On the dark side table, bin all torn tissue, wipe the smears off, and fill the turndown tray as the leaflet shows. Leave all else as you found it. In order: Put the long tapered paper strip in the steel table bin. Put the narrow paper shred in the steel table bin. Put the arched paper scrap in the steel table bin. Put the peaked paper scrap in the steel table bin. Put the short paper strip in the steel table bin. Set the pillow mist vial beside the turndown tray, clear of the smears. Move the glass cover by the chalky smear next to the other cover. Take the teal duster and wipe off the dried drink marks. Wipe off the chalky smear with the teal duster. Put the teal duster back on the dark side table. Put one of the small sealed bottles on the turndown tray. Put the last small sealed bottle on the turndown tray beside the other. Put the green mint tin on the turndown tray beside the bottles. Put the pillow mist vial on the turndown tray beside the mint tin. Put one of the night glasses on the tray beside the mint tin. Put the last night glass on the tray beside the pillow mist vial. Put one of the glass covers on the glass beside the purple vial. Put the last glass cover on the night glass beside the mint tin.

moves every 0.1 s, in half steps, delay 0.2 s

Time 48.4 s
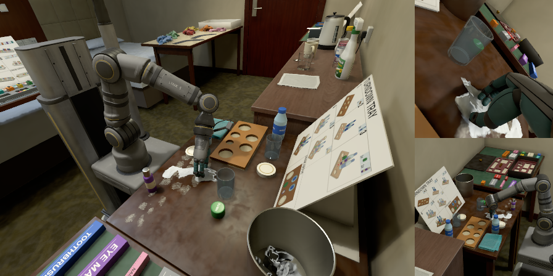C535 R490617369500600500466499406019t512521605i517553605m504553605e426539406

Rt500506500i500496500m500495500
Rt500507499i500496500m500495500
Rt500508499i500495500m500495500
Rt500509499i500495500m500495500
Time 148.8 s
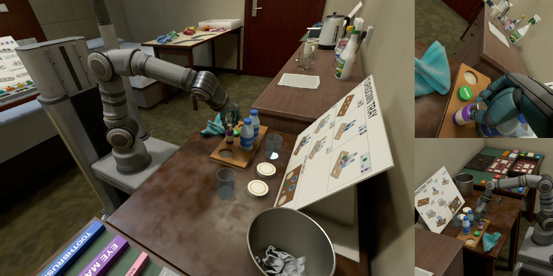C535 R514598405499600505581498559014t514523605i517549606m504549605e422538408

Rt501516496m500498499
R500498498
hold
R500500498
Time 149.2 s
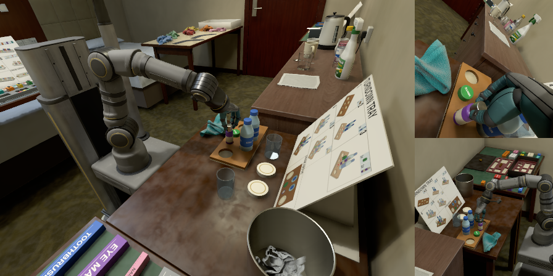C535 R514598405500600505581497559014t514523605i517549606m504549605e422538408

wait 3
Rt500508498i500493497m500499499
R500498498t501500500i500499500m500499500
Rt500499500i500501500m500501500
R500494498t500499500i500502500m500502500
R500474498t500498500m500503500
R505446497t500498500i499503500m500503500
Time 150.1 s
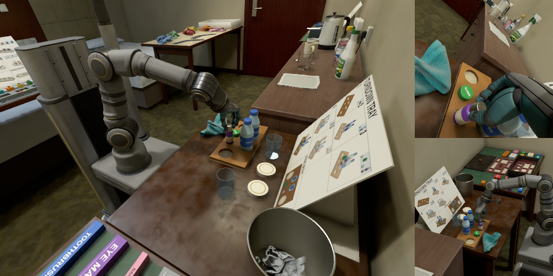C535 R514598405499600505581498559018t514521605i517551607m503551605e422538408

R520418489498500500500t500493499i500511499m500508500
R544408477t499489499i500515499m500513500
R578426456496500499500t499486499i501518499m500516500
R607456440496500499500t499484500i501518500m500518500
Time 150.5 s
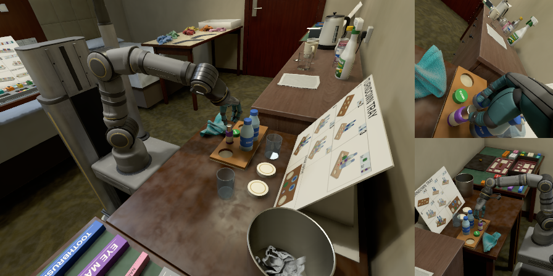C535 R517588404500600504581498559027t514517605i517557606m503557605e425538408

R627486429496500499500t500483500i501517500m500518500
R629508429t500484499i500513500m500518500
R607542438498500498500t500491499i500508500
R580570454498500498500t500497499i500505499
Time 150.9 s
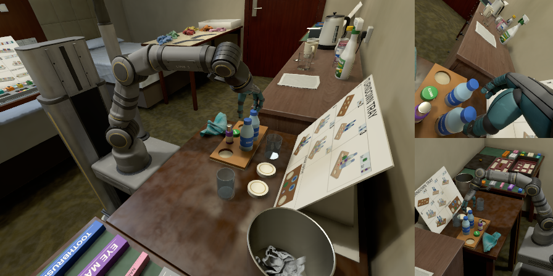C535 R538580391499600501581500559074t513495604i518582606m503581606e449549403

R547578471i500503499
R525570486
R507544495
hold
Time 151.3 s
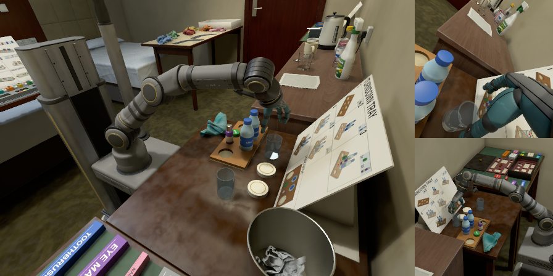C535 R549591385499600501581500559081t513492604i518584606m503587605e460559398

hold
hold
hold
hold
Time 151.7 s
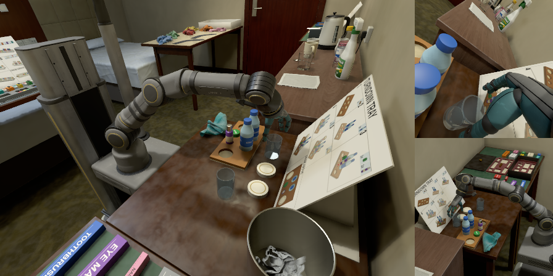C535 R549595385500600501581500559081t513492603i518584606m503587605e459559399

hold
R500514498
R500528498
R500536498498500500500
R500532500
R500520500
hold
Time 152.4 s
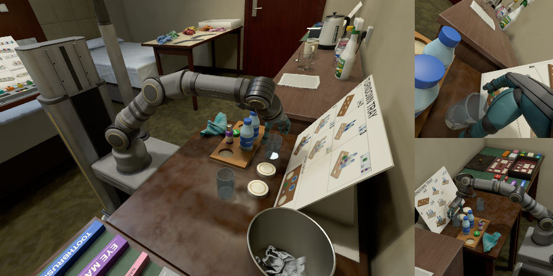C535 R550600385500600500581500559081t513492603i518585606m503587605e459558399

R498500498
hold
hold
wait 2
Rt500509501i500497500m500495500
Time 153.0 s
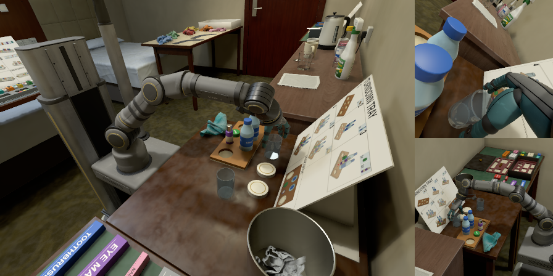C535 R549602385500600500581500559081t513492603i518585606m503587605e459558399

Rt500515501i500491500m500489500
Rt500515501m500489500
Rt500512500i500495499m500488500
Rt500512500i500494499m500488500
Rt500506500i500491500m500488500
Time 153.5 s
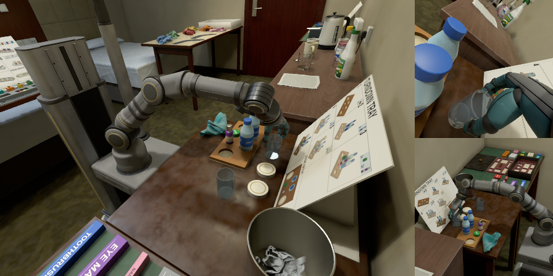C535 R549602385500600500581500559056t513507605i517576606m503575605e459558399

Rt500501500i500490500m500495500
Rt500501500i500501500m500500499
Rt500509499i500501500m500499499
Rt501516498i500497499m500497499
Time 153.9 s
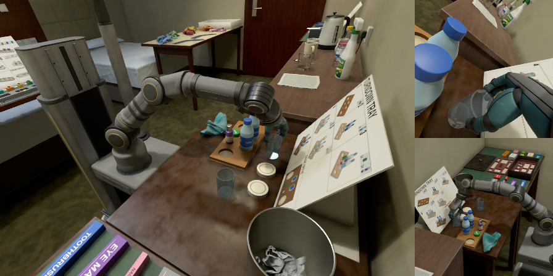C535 R549602385500600500581500559047t513509605i517569606m503568606e459558399

Rt501518497i500491499m500494499
hold
Rt501516497i500489499m501491499
hold
Rt500516497
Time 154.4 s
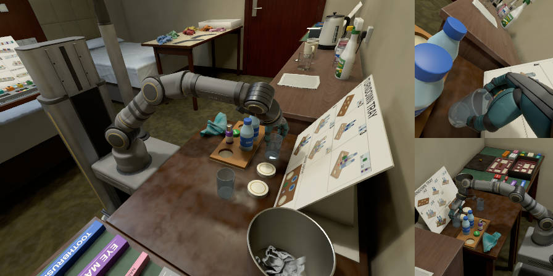C535 R549602385500600500581500559044t513513604i518570605m503569605e459558399

hold
hold
R502474502
R504450513
R509434546
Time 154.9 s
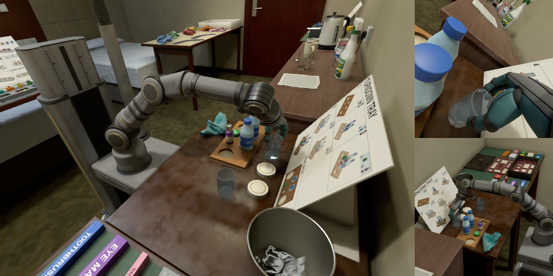C535 R550601385500600500581500559044t513513604i518570605m504569606e459558399

R515434583
R520432617
R520434633
R501450634
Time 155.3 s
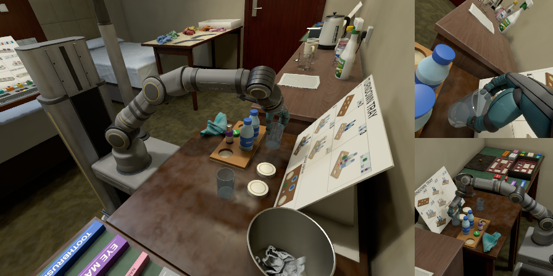C535 R552589397500600500581500559044t513513604i518570605m504569606e460558403

R478472626e461462565
R444502600
R417528576
R403542550
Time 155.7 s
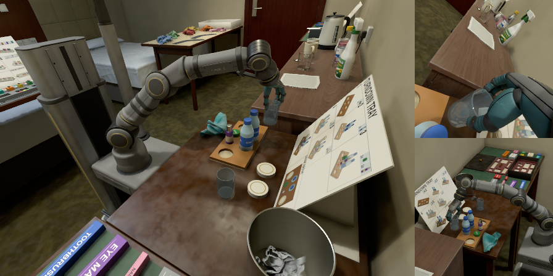C535 R550583421500600500581500559044t513513604i518570605m504569606e455553414

R405544536500500500500
R432542520
R464542509
R490530500
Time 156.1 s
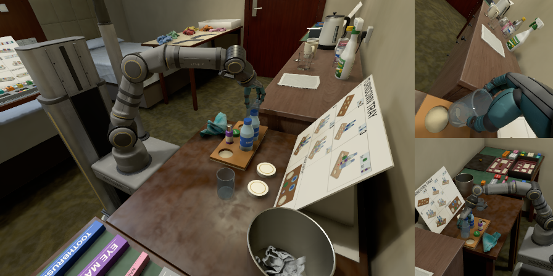C535 R535590428501600500581499558044t513513604i518570605m504569606e436542415

R498516498
hold
hold
Rt502517497i499490499
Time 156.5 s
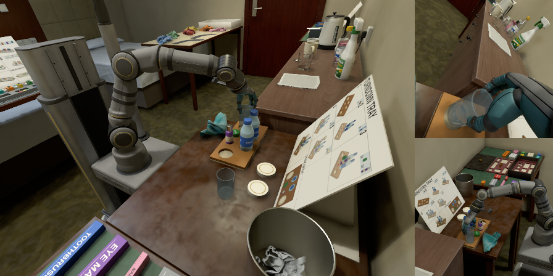C535 R533595429501600500581500558044t513513604i518570605m504569606e435541415

hold
hold
R498500500
R498504498500500498500
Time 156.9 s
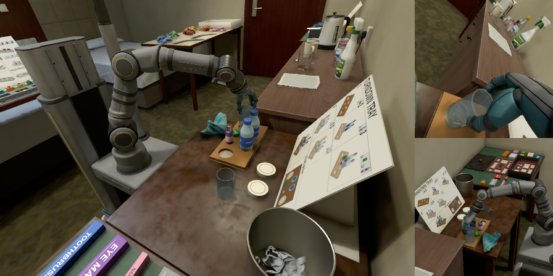C535 R533595429500600500581500559044t514513604i518570605m504569606e435541415

R496508497499500496500
R496510497
R496510497499500496500
R498510498
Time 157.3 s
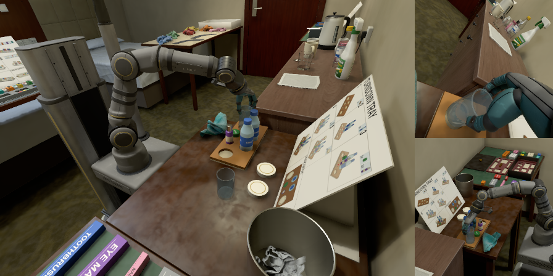C535 R532597429502600499581499558044t514513604i518570605m504569606e434541415

R500510498
R500510498
R500510498t500517497
R500510498
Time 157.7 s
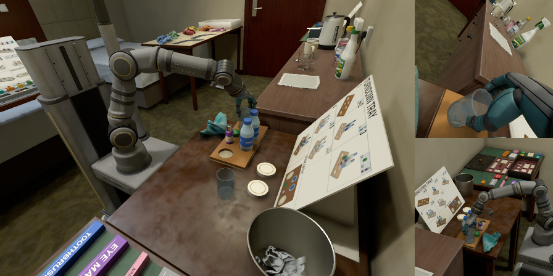C535 R532599429503600499581498559044t514513604i518570605m504569606e434541415

R500510500
hold
R498504500
R500498498
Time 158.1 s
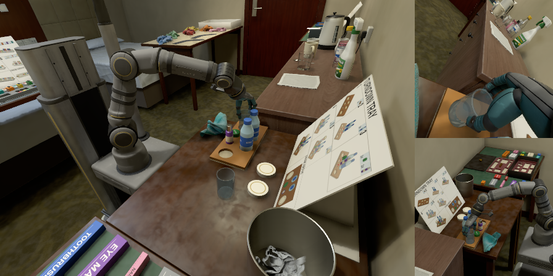C535 R532601429503600499581498558044t514513604i518570605m504569606e434541415

hold
R500498498
hold
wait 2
Rt500512499i500493500m500495499
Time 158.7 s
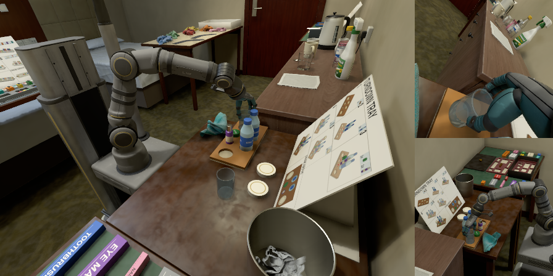C535 R532600429503600499581498558045t513512605i518570605m504569606e434541415

Rt500503500i500498500m500498500
Rt500499500i500501500m500501500
R498492498t500499500i500502500m500502500
R498470498500506500500t500499500i500502500m500502500
R499440494500512500500t500498500i500502500m500502500
R494406477502522502500t500493500i500506500m500506500
R486390449502530502500t500488500i500511500m500510500
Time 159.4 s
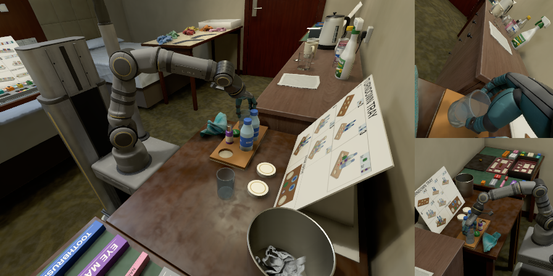C535 R532596429503600499583498556049t513510605i518572605m504571606e433541415

R474402411502534502500t500484499i500514499m500515499
R463434377500536500500t500487499
R457466351502534502500i500504499
R454486345502532502500m500502500
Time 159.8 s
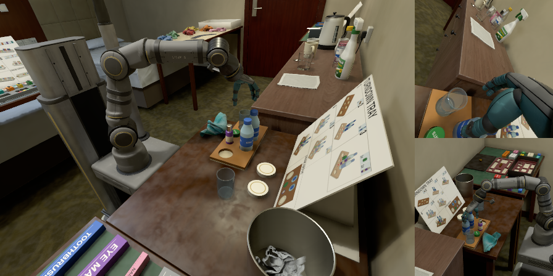C535 R527578412502600499593498536081t513493604i518587605m503586605e427539411

R454496343502530502500
R452500343500530502500
R452500341500530502500
R452502341500530502500
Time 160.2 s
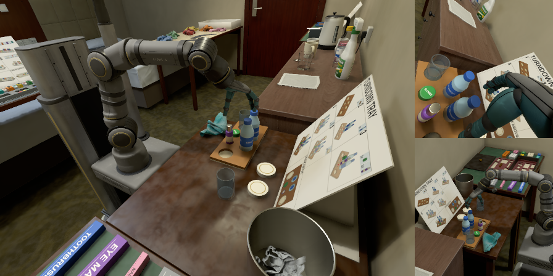C535 R519577387501600500598499519081t513491604i518587604m503587605e421538407

R454508343500530502500
R455518351500530502500
R463548377500524500500
R472576409500518500500
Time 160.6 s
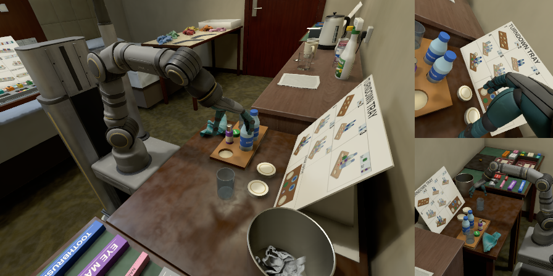C535 R509579356500600501600500498081t513491604i518587604m503587605e424538405

R484586447
R494572475
R499544494
hold
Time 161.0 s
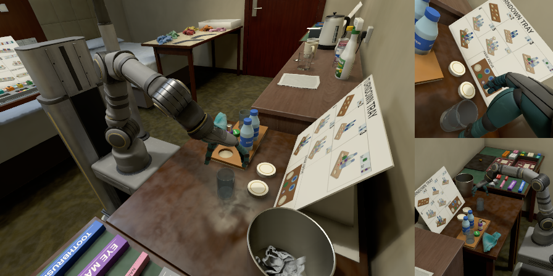C535 R506592347500600501600500493081t513491604i518587604m503587605e428539403

R500504500
hold
hold
R500514500
R500526500e509502506
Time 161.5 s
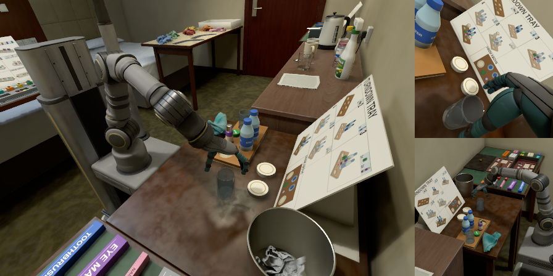C535 R506595346500600500600500493081t513491604i518587604m503587605e428539403

R502536500
R502532500
R500522498498500502500
hold
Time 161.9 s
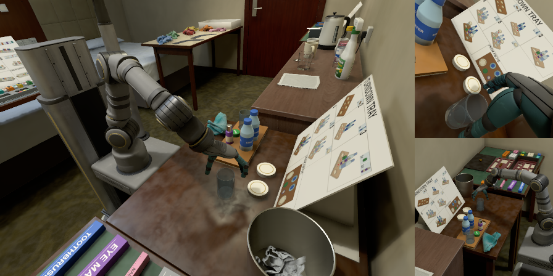C535 R506599347500600500600500493081t513491604i518587604m503587605e430540403

hold
R500500500
hold
Rt500505501i500495501m500497500
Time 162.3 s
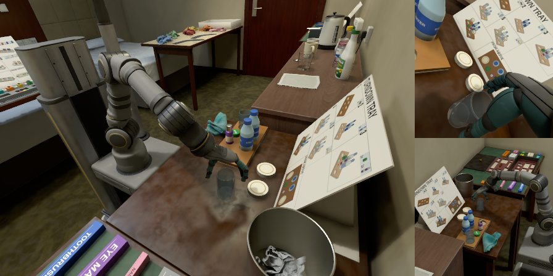C535 R506601347499600499600500493081t513491604i518587604m503587605e430540403

Rt500511501i500489501m500491500
Rt500514500i500486500m500488500
Rt499511500i500488500m500488500
Rt499510500i500488500m500488500
Rt500512500i500494500m500488500
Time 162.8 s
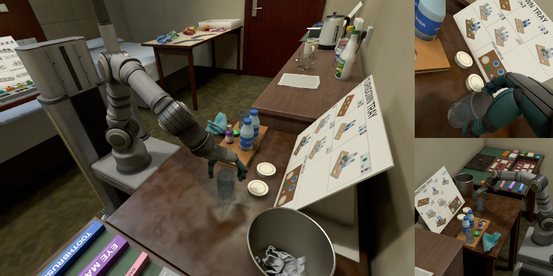C535 R506601347499600499600500493055t513506605i518571605m503574605e430540403

Rt500505500i500499500m500490500
Rt500499500i500501500m500498500
Rt500505499i500495499
Rt500513498i499491499m500497499
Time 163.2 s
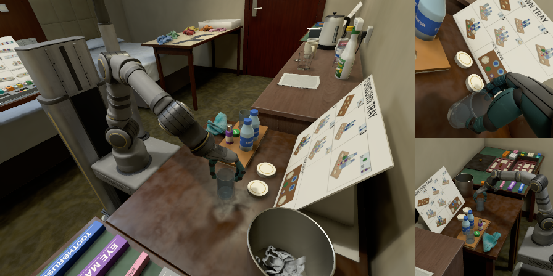C535 R506601347500600499600500493047t513509605i518569605m503568606e430540403

Rt501518498i499489499m500495499
hold
Rt501517498i500488499m500493499
hold
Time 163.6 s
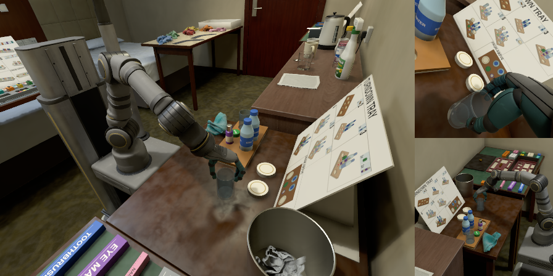C535 R506601347499600499600500493044t513511605i518568605m503568605e430540403

Rt501517497
hold
R500496500
R502478502500506500500
R501460508500510500500
R503456535500516498500
R504466567500520500500
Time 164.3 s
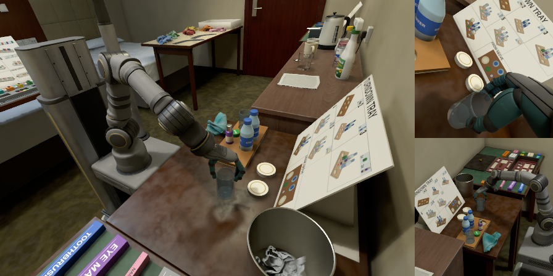C535 R506599347499600499600500491044t512511605i518567605m503567606e428539404

R507476608502524500500
R509478633502528500500
R510480643500530500500
R509480637500530500500
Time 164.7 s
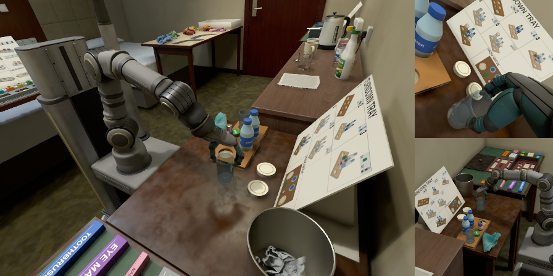C535 R508593364499600500597501476044t512511605i518567605m503567606e414537405

R509488613500524500500
R505498582502518500500
R503518545502510500500
R501528520
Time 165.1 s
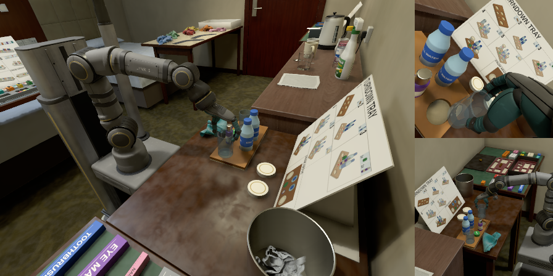C535 R509591384500600499593500462044t512511605i518567605m503567606e407537406

R501524504
hold
hold
hold
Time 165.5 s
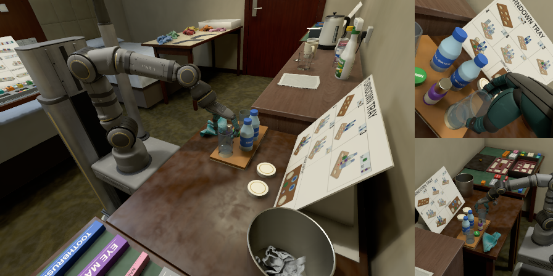C535 R510595388500600500591500459044t512511605i518567605m503567606e408537407

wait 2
R500502498
R500506498
R500510498
R498512498
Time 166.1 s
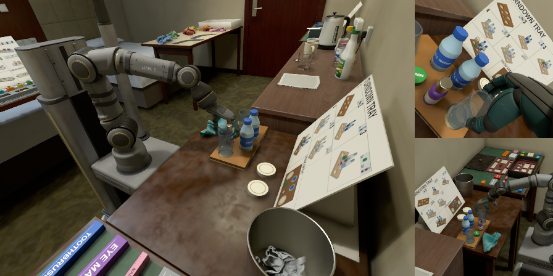C535 R510595388500600500591500459044t512511605i518567605m503567606e408537407

R500512498
R500510498
R500510498
R500510500
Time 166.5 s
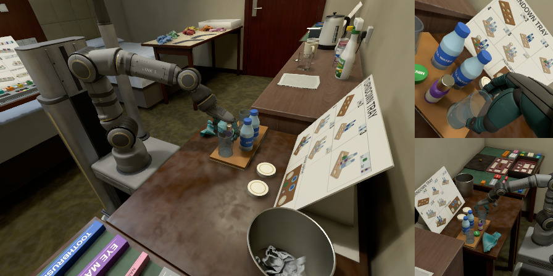C535 R509598388500600500591500459044t512511605i518567605m503567606e408537407

R500510500
R500510500
R500510498
hold
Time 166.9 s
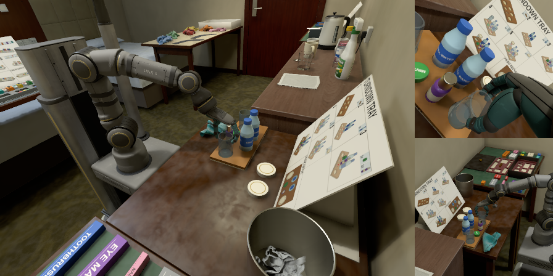C535 R510600388500600500591500459044t512511605i518567605m503567606e409537407

R500498498
hold
hold
hold
hold
